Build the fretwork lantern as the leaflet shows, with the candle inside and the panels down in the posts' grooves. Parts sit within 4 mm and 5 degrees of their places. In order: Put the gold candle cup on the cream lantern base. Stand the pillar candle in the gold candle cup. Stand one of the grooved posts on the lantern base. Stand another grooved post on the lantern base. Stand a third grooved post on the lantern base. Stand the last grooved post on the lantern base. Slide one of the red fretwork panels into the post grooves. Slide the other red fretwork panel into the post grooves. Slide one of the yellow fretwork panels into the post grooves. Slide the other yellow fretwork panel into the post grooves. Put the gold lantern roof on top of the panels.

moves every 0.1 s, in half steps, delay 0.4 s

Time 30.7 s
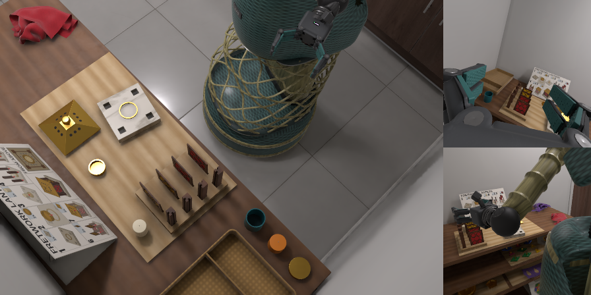C568 R566787427448507415414497552112e504726528

hold
B500500505
B500500517
B500500532
R503500499 B500500547
B500500559
R503500499 B500500567
B500500570
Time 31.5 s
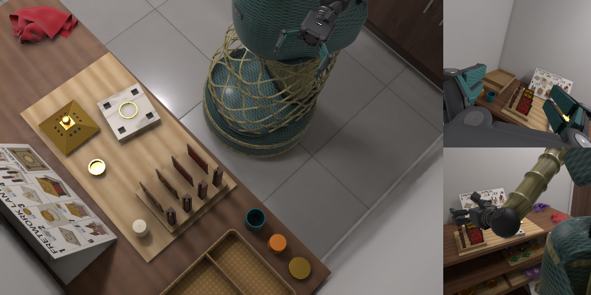C568 R570786426451507413413497549112e505726526

R502500501 B500500569
B500500564
B500500554
B500500541
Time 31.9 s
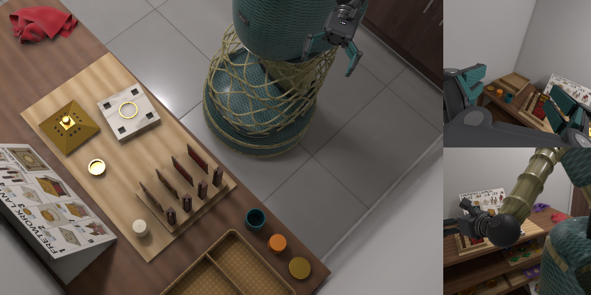C568 R592786426468507406405497532112e509726514

R498500499 B500500525
hold
R496500501
hold
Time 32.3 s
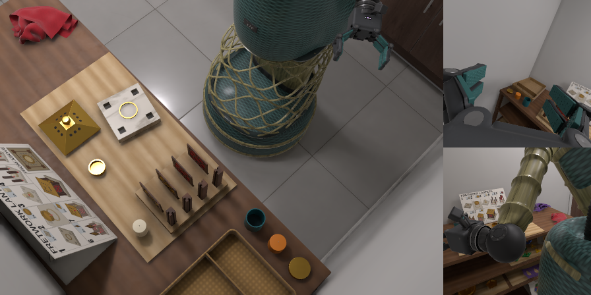C568 R614786429485507401401497515112e517726500

hold
hold
hold
R498498499
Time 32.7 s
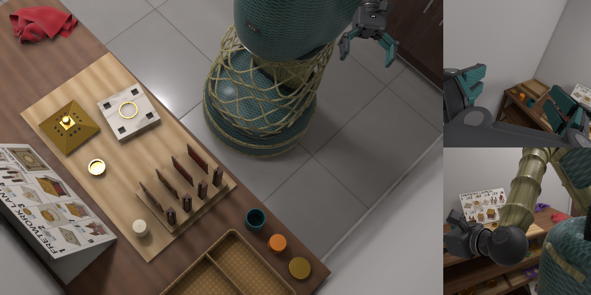C568 R617787430488507401401497512112e519726498

R493496495
R486494491502502501500
R476490485504504501500
R468484478506506500500
R457480472508506501500
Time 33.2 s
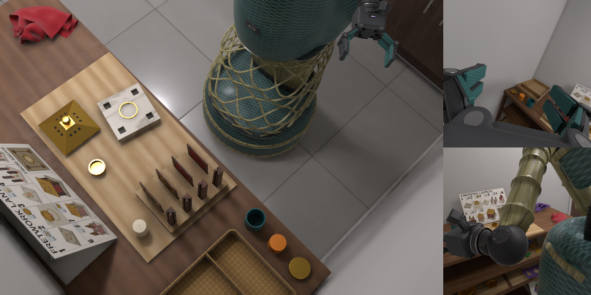C568 R616786430488507401401497512112e518726498

R446478466510506501500e442510501
R435476462510506501500e432514499
R425476459511508500500e427516504
R416478455513508498500e421520508
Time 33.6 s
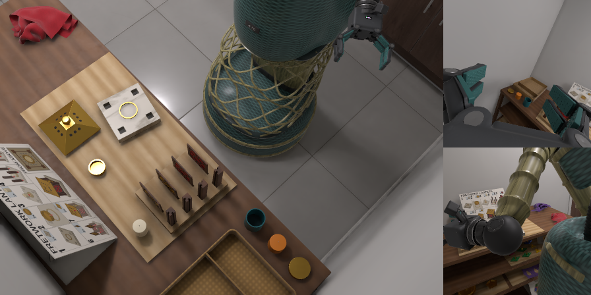C568 R610784426484510402401496515112e514726498

R405480451517508500500e414524510
R395482450517508500500e411526511
R386486449518508498500e406532513
R378494448520508498500e405538517
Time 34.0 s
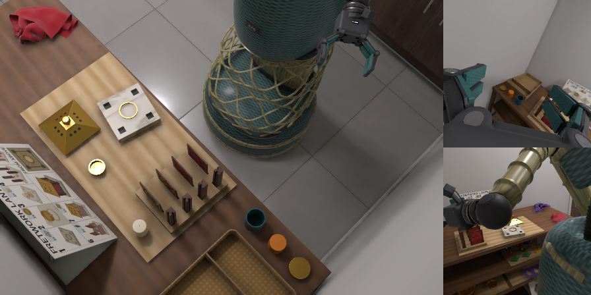C568 R596779418479518404402494520112e500729499

R369498450520506498500e402542520
R364506452520506497500e400546524
R357514456521506495500e401552527
R357522460519504494500e405556530
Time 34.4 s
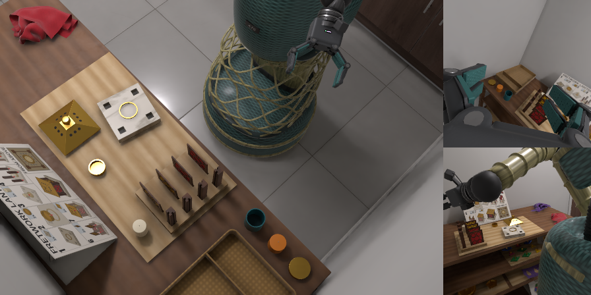C568 R573776407474531408403492525112e480735501

R354526463519502494500e408558533
R354534469520502492500e411560536
R354540474518502491500e416562538
R359548480518502491500e422562540
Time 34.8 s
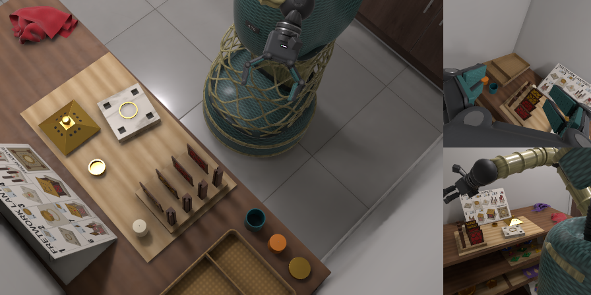C568 R543778397472545415404491527112e459745506

R363552485515500493500
R370554490513500492500
R379554495513500492500
R387554500511500493500
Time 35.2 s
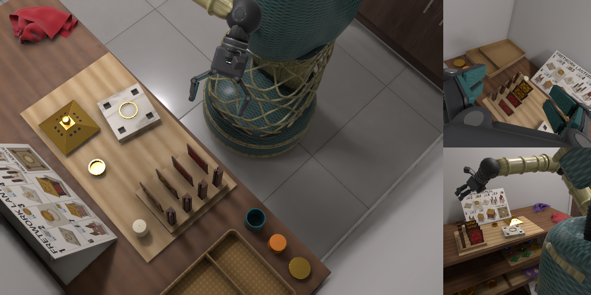C568 R511786390474558423404492527112e440758514

R397554504511500493500
R407550505509500493500
R420546505506500494500
R432542508506500496500
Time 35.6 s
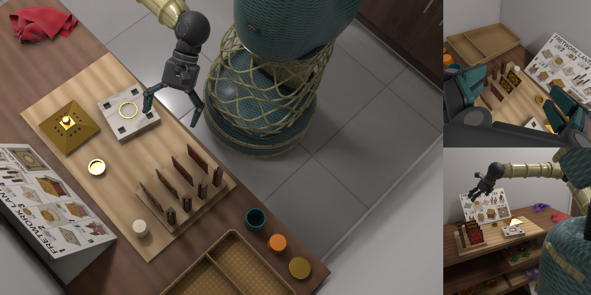C568 R484797388478567429403495526112e426771523

R444532508505500498500
R459526507503500497500
R471520505503500497500
R484510503
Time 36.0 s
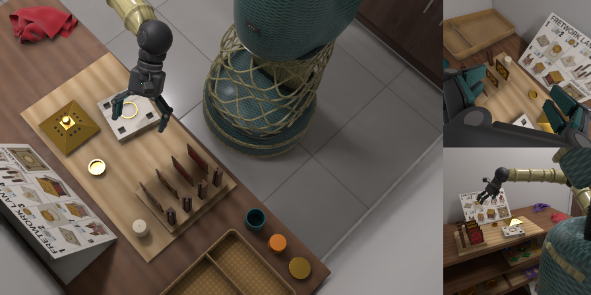C568 R464808389482572433403499525112e417781531

R496502501
hold
hold
hold
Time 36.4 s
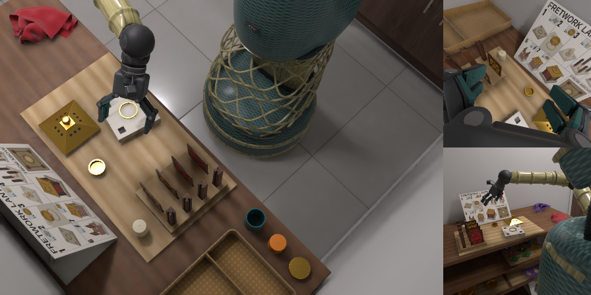C568 R456813391484574435403500525112e414786535

hold
hold
R504500499
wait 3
R489512496500500500466
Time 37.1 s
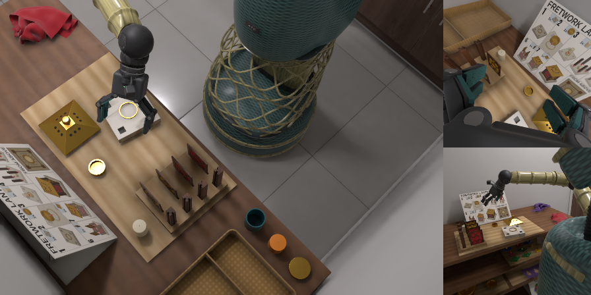C568 R456813391483574435403500525112e414786535

R475526493
R457546489
R443558486e483542505
R438566484e482548504
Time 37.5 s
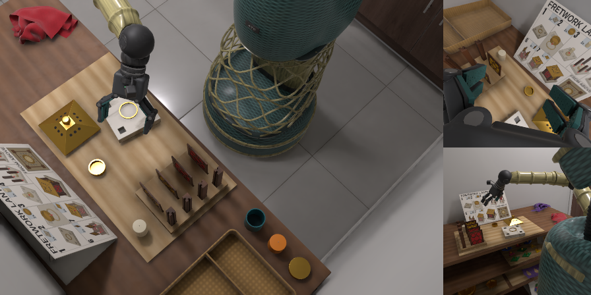C568 R456814391483574435403500525111e414786535

R438570484e483546505
R441576486e485542505
R447582488e486546504
R459586490e487546502
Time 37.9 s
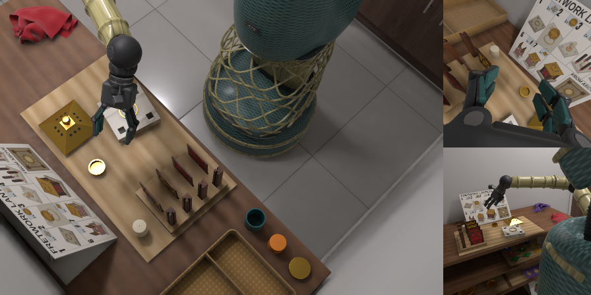C568 R446824388483575435403500525078e411791536

R468588493e489542500
R479582495e491538501
R489572496e493538495
R496554499
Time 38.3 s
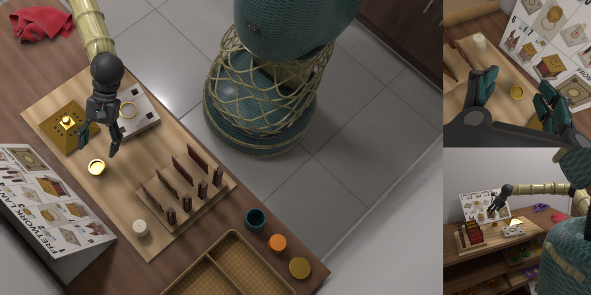C568 R434841385484575435403500525078e408801536

R500538500
R502518501
hold
hold
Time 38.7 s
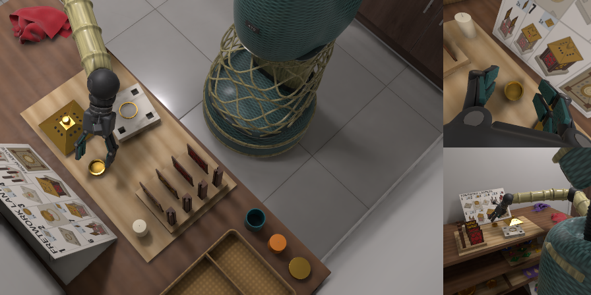C568 R429858384483575435403500525078e406810536

R500498500
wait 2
R497510490
R495522479
R495530479
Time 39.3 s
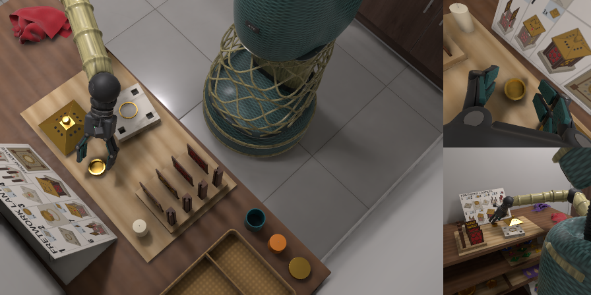C568 R429861384483574435403500525078e406812536

R496526486
R498514495
R501506498
hold
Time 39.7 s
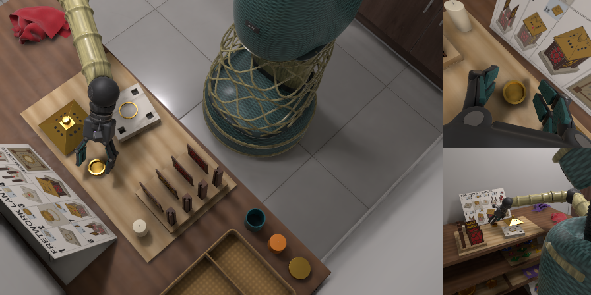C568 R429865381483575435403500525078e406813534

R503500499500500500461
hold
R500500500
hold
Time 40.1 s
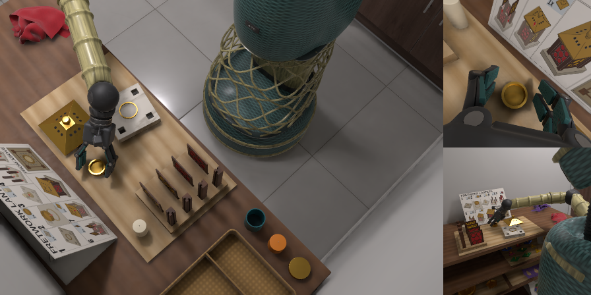C568 R428867380483574435403500525078e406815532

hold
hold
hold
hold
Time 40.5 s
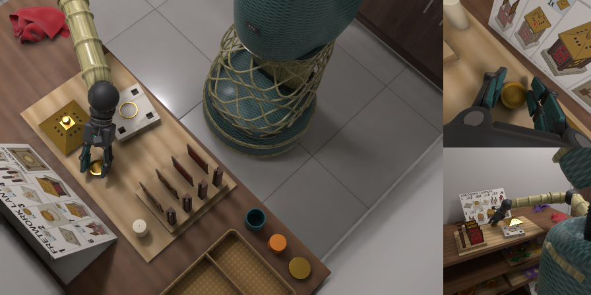C568 R428867380483574435403500525050e406815532

hold
R502480505
R506458513
R517438536
R528432559
R538442579e490476564
R543456589e490482571
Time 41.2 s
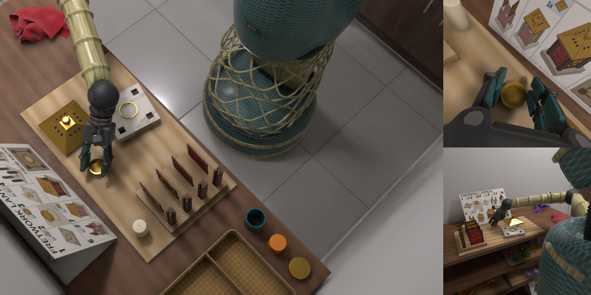C568 R428865381483574435403500525050e406814533

R544468596e490486575
R544474598e492488576
R545484601e494492576
R544496598e495498575
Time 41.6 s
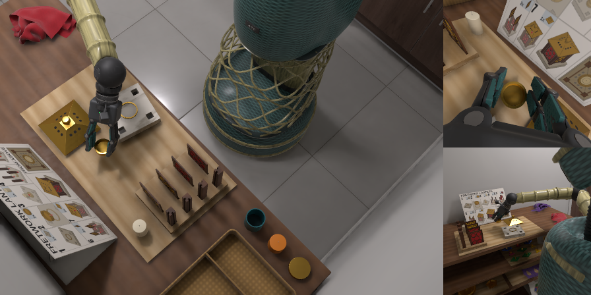C568 R435853394483574435403500525050e405808543

R540516586e494510564
R531532568
R518540538
R507534515
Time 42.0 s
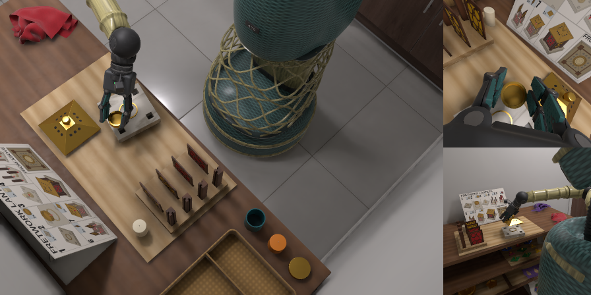C568 R444848415483574435403500525050e403806559

R503522503
R502510501
hold
hold
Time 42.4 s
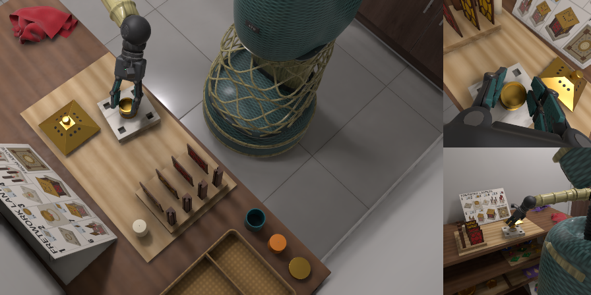C568 R449855428483574435403500525050e402809570

hold
R501506498
R501512498
R500514500
R500510500
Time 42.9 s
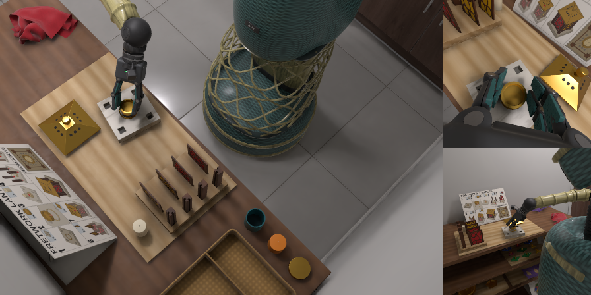C568 R449857428483574435403500525050e402810570

R500508500
R500508500
hold
hold
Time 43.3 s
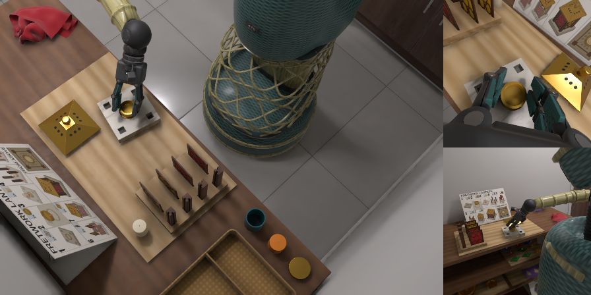C568 R449860428483574435403500525050e401811570

hold
R502500501500500500516
hold
hold
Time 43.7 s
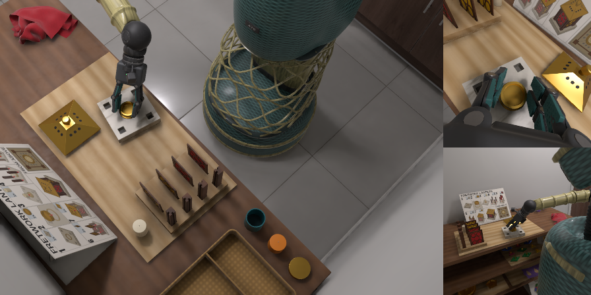C568 R449861428483574435403500525050e401811570

hold
hold
hold
R503480503500498500500
R506458500499492502500
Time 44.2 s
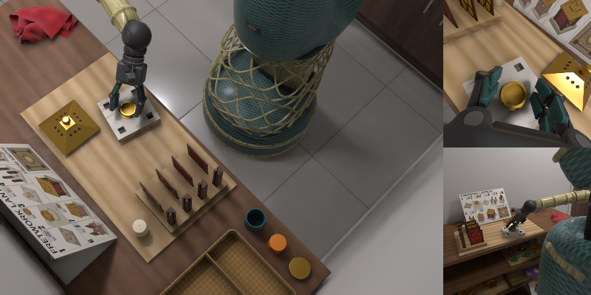C568 R449861428483574435403500525066e401811570

R512440472499484502500e505476487
R516438438500478500500e505478457
R517452410500474500500e507478432
R515464397498472499500e507488420
R514472395498470499500e509496414
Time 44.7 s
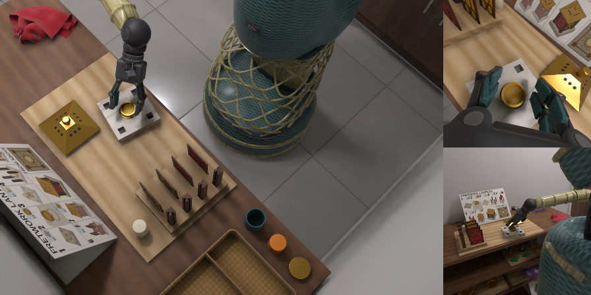C568 R450857428485574435403500523066e402809571

R513478392498470499500e512500411
R513480390498468499500e514510407
R515478391498468499500
R515480391497468501500
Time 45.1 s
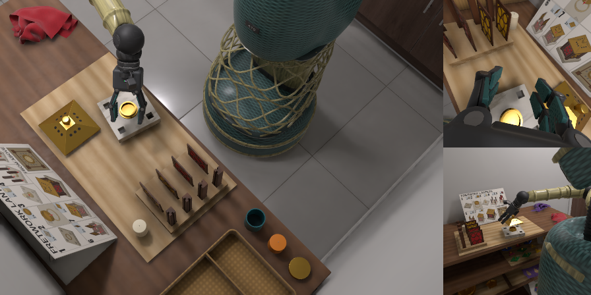C568 R453846411497574433400500504066e403805558

R516480389496466501500
R516480389496466499500
R515482391498468499500
R515484393498470499500
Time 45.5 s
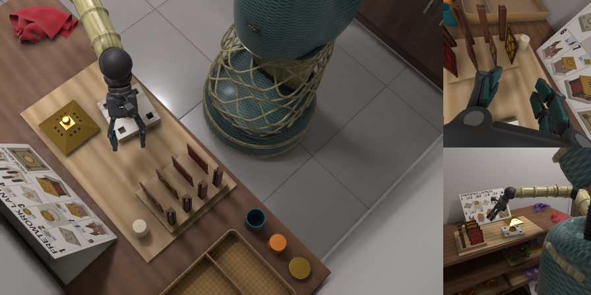C568 R455841388513574434402500481066e406806538

R513488392497470501500
R512508394497470501500
R511528402498472499500
R509556427498476499500
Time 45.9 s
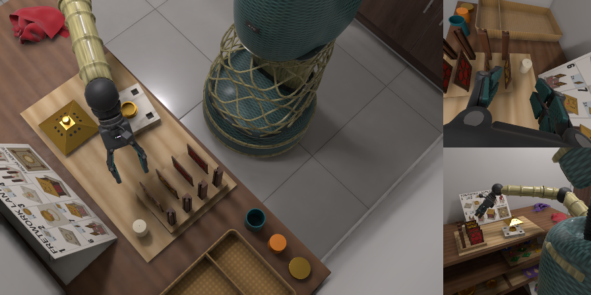C568 R459837365529573439410500457066e413811515

R506572458498482499500
R504564482497486501500
R502546494497490501500
R503524499
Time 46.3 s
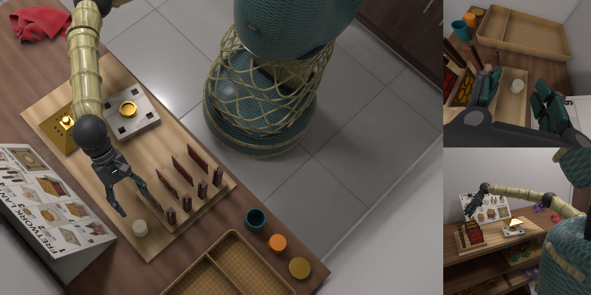C568 R461838342543573446422501438066e427818491

hold
hold
R497498501
hold
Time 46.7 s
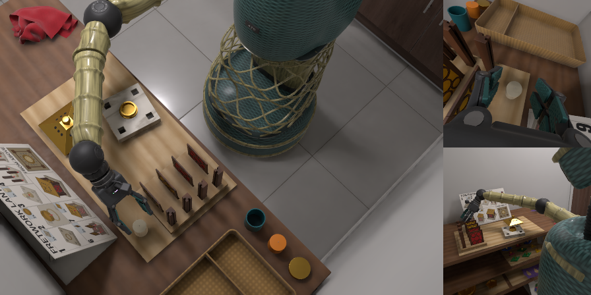C568 R462850336549572451430500429066e432827483

R497500501
R497500501
hold
hold
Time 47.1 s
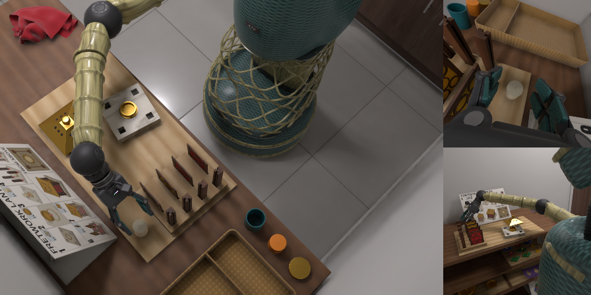C568 R462851336549572451430500429066e432827483

hold
R504512495
R506528489
R508540488
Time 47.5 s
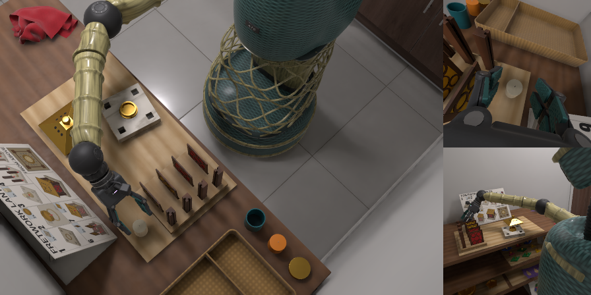C568 R461851337549572451430500429066e432827483

R508540490
R507534492
R506526494
R504516495
hold
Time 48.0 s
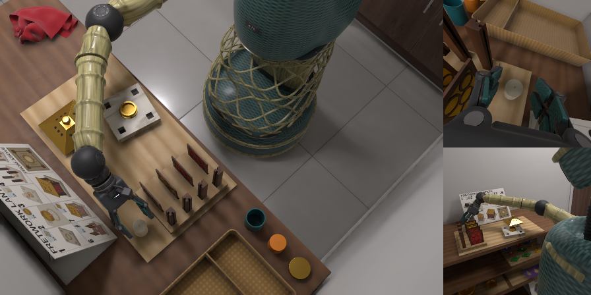C568 R462857335549572451430500429066e433830482

hold
R502498501500500500462
hold
R500500500
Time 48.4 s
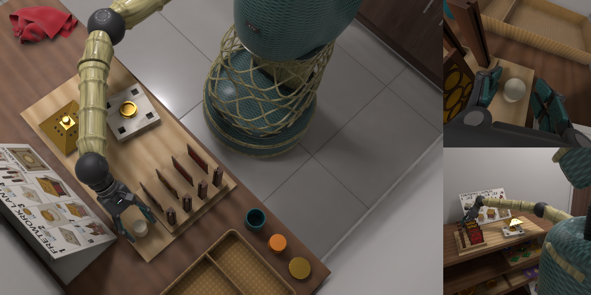C568 R463862333549572451430500429066e434833481

hold
hold
hold
R500480500500504500500
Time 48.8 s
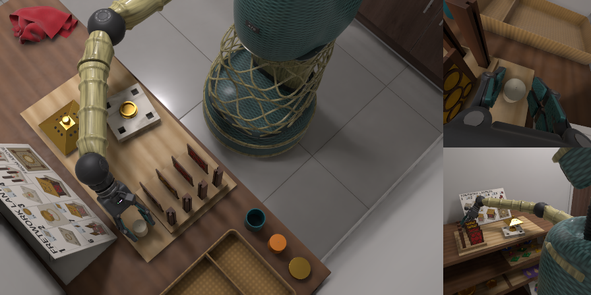C568 R464862333549572451430500429043e434833481

R499454502500506500500
R499422510500512500500
R500404519500516500500
R496400537500518500500
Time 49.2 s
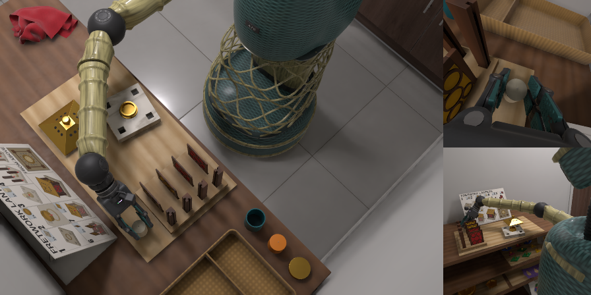C568 R463862333549572451429500429038e434833481

R495404551500520500500
R489418568500522500500
R487434585500522500500
R484456598500522500500
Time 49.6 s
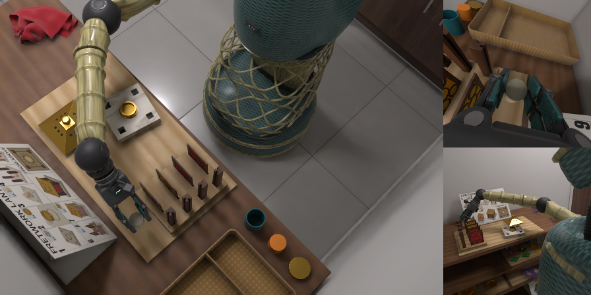C568 R463845336544572446423500436038e431824484

R483472607501524498500e447468607
R485488609503524499500
R482500610503524499500
R483510608502524501500
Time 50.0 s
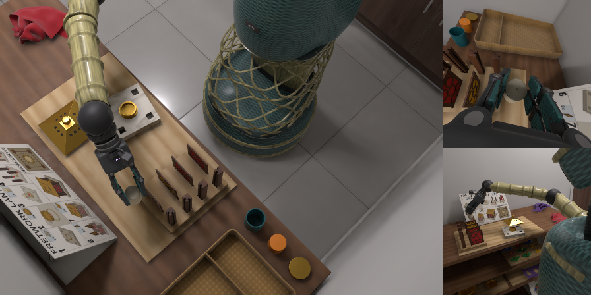C568 R461829352534572439413499450038e422811500

R484516611502524501500
R485520609502524501500
R483522607503524499500e478496603
R483524607503524499500e482504600
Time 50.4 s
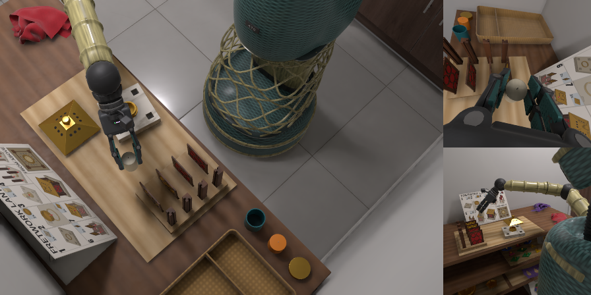C568 R457827375522571434405500468038e411804524

R483528607502522501500
R484534605502520501500
R485540601502520501500
R486546586502518501500
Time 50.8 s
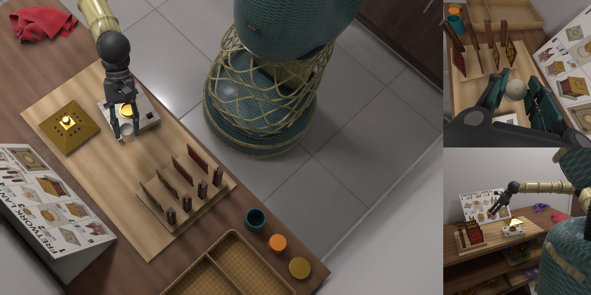C568 R454832399510571431401500486038e406801547

R490552571503516499500
R494548542503512499500
R497536516
R499522502
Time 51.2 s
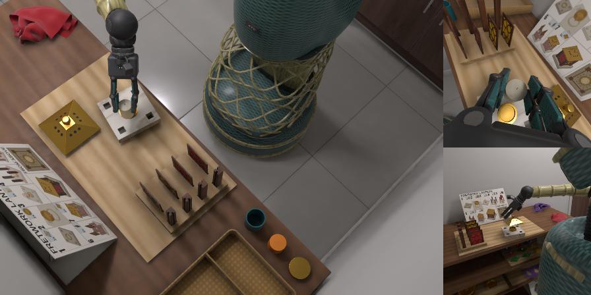C568 R451839421499571430400500501038e403803568

R503510499e497512497
R502502501
R500502500
hold
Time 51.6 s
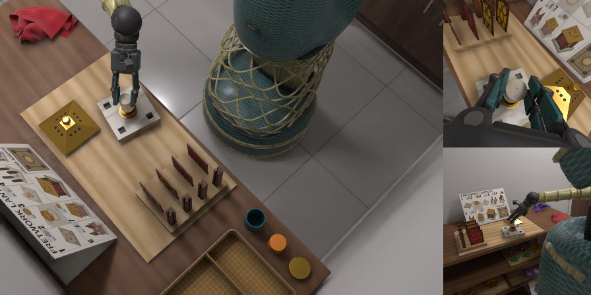C568 R449848429495572431400500508038e403807577

R503498499
R503498499
hold
R503500499
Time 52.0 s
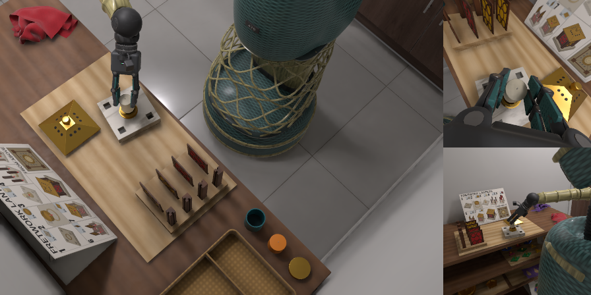C568 R449849429495572431400500508038e402809577

hold
R503500499
R502500501
hold
hold
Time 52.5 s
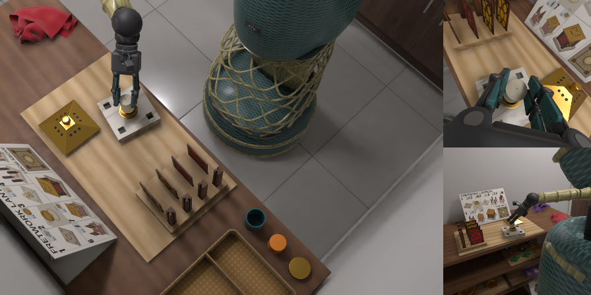C568 R450849429495572431400500508038e402808577

R499500502
R498502506
R498506506
R499508502
R501510498
